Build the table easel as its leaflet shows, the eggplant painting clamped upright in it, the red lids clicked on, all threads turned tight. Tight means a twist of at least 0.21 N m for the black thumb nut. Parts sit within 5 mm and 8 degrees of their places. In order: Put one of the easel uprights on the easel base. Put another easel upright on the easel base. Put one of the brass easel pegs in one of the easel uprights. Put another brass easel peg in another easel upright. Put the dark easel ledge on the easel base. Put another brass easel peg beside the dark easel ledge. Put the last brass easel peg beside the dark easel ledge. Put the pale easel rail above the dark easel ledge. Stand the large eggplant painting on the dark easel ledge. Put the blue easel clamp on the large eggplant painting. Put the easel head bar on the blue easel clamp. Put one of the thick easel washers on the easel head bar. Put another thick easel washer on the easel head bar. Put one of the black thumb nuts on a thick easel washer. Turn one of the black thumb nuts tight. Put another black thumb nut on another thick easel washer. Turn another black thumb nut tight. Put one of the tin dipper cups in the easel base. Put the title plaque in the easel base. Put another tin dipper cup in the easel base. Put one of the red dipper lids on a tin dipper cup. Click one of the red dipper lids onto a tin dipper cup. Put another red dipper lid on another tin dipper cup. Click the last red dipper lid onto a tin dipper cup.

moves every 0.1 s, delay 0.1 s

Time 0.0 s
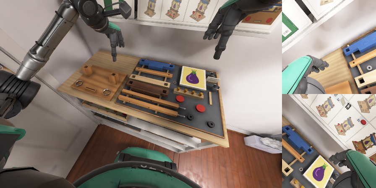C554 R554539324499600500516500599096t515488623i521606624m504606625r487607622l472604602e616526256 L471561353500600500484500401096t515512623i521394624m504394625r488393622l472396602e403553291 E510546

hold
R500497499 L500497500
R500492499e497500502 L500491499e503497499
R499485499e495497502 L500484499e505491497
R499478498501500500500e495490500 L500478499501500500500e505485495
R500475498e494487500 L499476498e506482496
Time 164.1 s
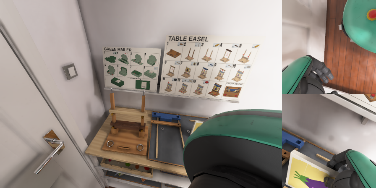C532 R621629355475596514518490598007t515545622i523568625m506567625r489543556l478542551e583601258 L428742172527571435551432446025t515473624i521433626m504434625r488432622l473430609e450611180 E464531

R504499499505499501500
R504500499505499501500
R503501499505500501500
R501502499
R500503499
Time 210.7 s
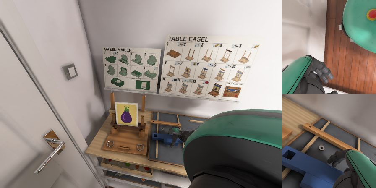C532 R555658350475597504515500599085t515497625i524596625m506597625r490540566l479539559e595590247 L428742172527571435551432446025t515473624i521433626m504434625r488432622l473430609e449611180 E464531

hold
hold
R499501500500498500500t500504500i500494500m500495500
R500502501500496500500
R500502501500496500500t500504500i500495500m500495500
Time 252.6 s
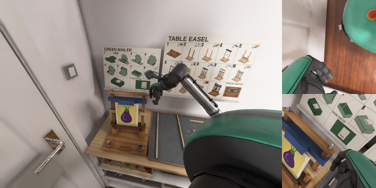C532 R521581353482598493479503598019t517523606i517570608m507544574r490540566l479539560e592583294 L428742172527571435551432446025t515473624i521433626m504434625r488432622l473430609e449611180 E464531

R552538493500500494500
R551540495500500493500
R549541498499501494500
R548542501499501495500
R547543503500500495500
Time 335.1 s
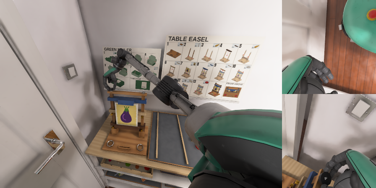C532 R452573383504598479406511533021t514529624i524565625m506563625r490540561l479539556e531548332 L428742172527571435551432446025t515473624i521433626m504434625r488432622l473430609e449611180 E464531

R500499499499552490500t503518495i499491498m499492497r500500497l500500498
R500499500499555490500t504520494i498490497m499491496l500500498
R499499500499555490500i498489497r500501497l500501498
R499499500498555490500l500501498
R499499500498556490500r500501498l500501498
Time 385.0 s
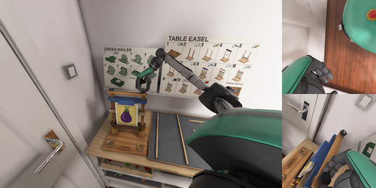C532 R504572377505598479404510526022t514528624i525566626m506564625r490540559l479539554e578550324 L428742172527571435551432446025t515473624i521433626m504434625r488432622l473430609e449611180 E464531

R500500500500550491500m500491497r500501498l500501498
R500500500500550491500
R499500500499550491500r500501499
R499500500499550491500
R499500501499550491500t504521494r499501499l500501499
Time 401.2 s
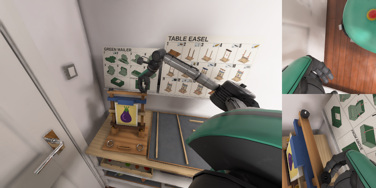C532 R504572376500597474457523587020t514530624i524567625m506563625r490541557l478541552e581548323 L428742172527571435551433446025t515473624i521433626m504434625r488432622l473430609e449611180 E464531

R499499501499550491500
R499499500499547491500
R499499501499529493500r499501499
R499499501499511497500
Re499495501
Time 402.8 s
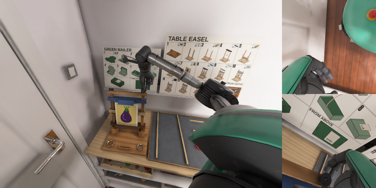C532 R504572376495596474529526592029t513525624i523570625m506568625r490542556l478541551e571548328 L428742172527571435551432446025t515473624i521433626m504434625r488432622l473430609e449611180 E464531

R500500500500479504500
R500500500501461507500t501499500m500501500r500499502l500499501
R501500500501452509500i500501500r500500504
R501500500501450510500l500499501
R500500500501450510500m500501500r500500503l501499505
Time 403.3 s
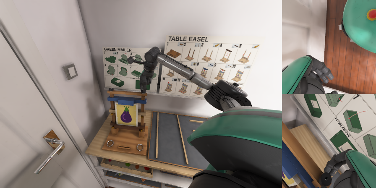C532 R504572376501597474463524590030t514524624i523569625m506569625r490541560l478540552e581547323 L428742172527571435551433446025t515473624i521433626m504434625r488432622l473430609e449611180 E464531

R499500500501450510500
R499500500501450510500t501500500r500500502
R500500500501451510500r500500502l500500502
R500500500501451510500r500500502l500500502
R500500500501450509500r500500502
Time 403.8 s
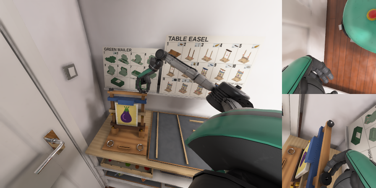C532 R504572376504598479403509523030t515524624i523569625m506569625r490541563l478539558e578550324 L428742172527571435551432446025t515473624i521433626m504434625r488432622l473430609e449611180 E464531

R500500500501450509500r500500502
R499500500501454509500l501500501
R499500500501471506500
R500499499500489502500r500499501
hold
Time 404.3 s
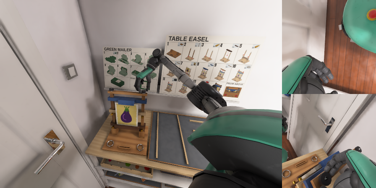C532 R504572376503599484408497461030t515524624i523570625m506569625r490541565l479539559e564552330 L428742172527571435551432446025t515473624i521433626m504434625r488432622l473430609e450611180 E464531

hold
hold
hold
Rt500505500i500496500m500496500
hold
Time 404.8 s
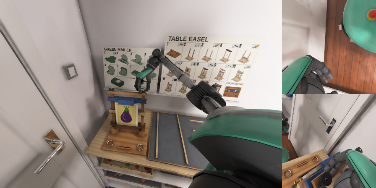C532 R504572376504599484408497461029t515525625i523569625m506569625r490540566l479539559e563552330 L428742172527571435551432446025t515473624i521433626m504434625r488432622l473430609e449611180 E464531

Rt500505500i500496500m500496500
R500500500t500500499i500501500m500496500
Rt501505499i500499500m500499500
Rt501513497i499495499m500496499r500500498l500500498
Rt502519495i499492498m500494497r500500497
Rt501515496i499494498r500500497l501500497
R500500500500511497500i499493498r500500497
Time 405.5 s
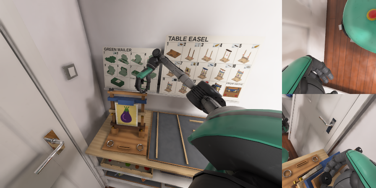C532 R504572377503599484408497461022t515529624i523566625m506565625r490540563l479539557e563552330 L428742172527571435551432446025t515473624i521433626m504434625r488432622l473430609e449611180 E464531

R499501501500531494500r500500497l501500498e529498491
R499501501500545492500r500500497l500500498
R500501501500549491500t502515496m500493498r500500497l500500498
R500501501499550491500t502517495i499491498l500500498
R499501501499550491500t502519494m500491497r500501498l500501498
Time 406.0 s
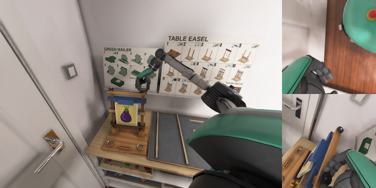C532 R504572377504598479407512535022t515529624i523566625m506565625r490540559l479540554e579549324 L428742172527572435551433446025t515473624i521433626m504434625r488432622l473430609e450611180 E464531

R499501501499549491500t502520494i499490498r500501498l500501498
R500500501499549491500
R500500501499550491500m499492497r500501499l500501499
R500501501499550491500
R500500501499550490500e478500512
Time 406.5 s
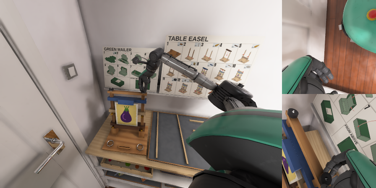C532 R504572377499597474474525594021t514529624i524565625m506564625r490541557l478541552e580548324 L428742172527572435551433446025t515473624i521433626m504434625r488432622l473430609e450611180 E464531

R500500501498550490500t503521493r499501499l500501499
R499500501499539492500
R499500501500520496500
hold
Rt506521493i499492497r500501500
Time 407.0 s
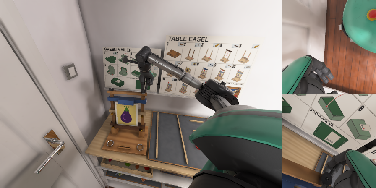C532 R504572376494597475529525592021t513529624i524565625m506564625r490542556l478542551e571548328 L428742172527571435551433446025t515473624i521433626m504434625r488432622l473430609e450611180 E464531

R500500502499500499500
hold
hold
Rt502511498i499496499m500496499
Rt499500500i500500501m500499500
Rt500499500i500501500m500501500
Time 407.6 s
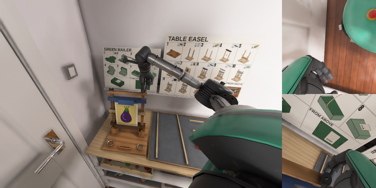C532 R504572377495597475530525592023t514527625i524565625m506564625r490543556l478542551e570548328 L428742172527571435551433446025t515473624i521433626m504434625r488432622l473430609e449611180 E464531

Rt500499500i500502500m500502500
Rt501499500i500503500m500503500
Rt501499500i500503500m500503500
Rt501499499i500501500
hold
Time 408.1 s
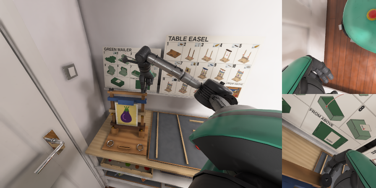C532 R504572377495597474529526592030t514523624i524568625m506568625r490543556l478542551e570548328 L428742172527571435551432446025t515473624i521433626m504434625r488432622l473430609e450611180 E464531

hold
hold
R500500500500489502500t501501500
R500500500500469506500
R501500500500455508500
R501500500501451509500
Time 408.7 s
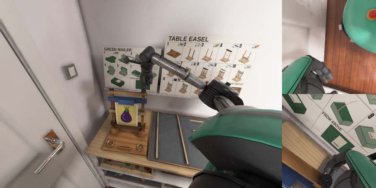C532 R504572377499596473490526596030t515524624i524568625m506568625r490543556l478542551e577548325 L428742172527571435551432446025t515473624i521433626m504434625r488432622l473430609e450611180 E464531

R500500500501450510500
R500500500501450510500t499500500
R499500500501450510500
R499500500501451510500m500501500r500500503l500499501
R500500500501451510500t501500500i500501500r500499504l501498505e487504507
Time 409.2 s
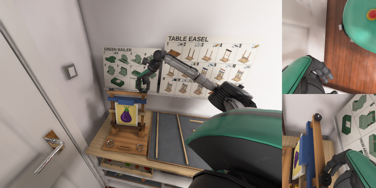C532 R504572377504597478414515548030t514524624i524568625m506568625r490543557l478542551e581549323 L428742172527571435551432446025t515473624i521433626m504434625r488432622l473430609e450611180 E464531

R500500500501450510500l500498504
R500499500501450510500r500497504
R500501500501450509500m500501500r500498504l501498503
R500500500501462507500
R499499499500481503500r500500502l501499503
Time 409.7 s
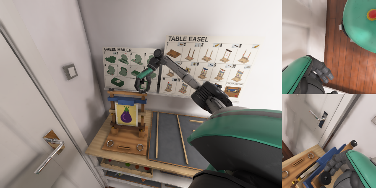C532 R504573377503599484406498465031t515524624i524569625m506569625r490540563l479538557e565551329 L428742172527571435551432446025t515473624i521433626m504434625r488432622l473430609e449611180 E464531

Rr500500502
Rr500500502
R501500500l500501501
hold
hold
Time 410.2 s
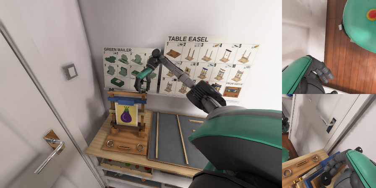C532 R504572377504599484408497461031t515524624i524569625m506570625r490540566l479539559e563551330 L428742172527571435551432446025t515473624i521433626m504434625r488432622l473430609e449611180 E464531

Rl500500501
R500500500
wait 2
Rt500504500i500496500m500496500
hold
Rt500504500i500495500m500496500
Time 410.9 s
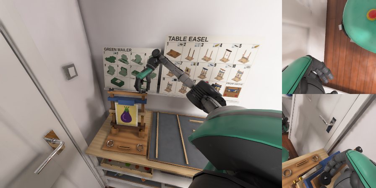C532 R504573377504599484408498461026t515526624i524567625m506567625r490540566l478539560e563551330 L428742172527571435551432446025t515473624i521433626m504434625r488432622l473430609e449611180 E464531

Rt500499500i500501500m500496500
Ri500501500m500496500
Rm500496500
Rt500504499i500497499m500499499
Rt501509499i499494499m500498499r500501498l501501498
Rt501510498m500498498r500500497
Ri499495499m500496498r500500497l501500497
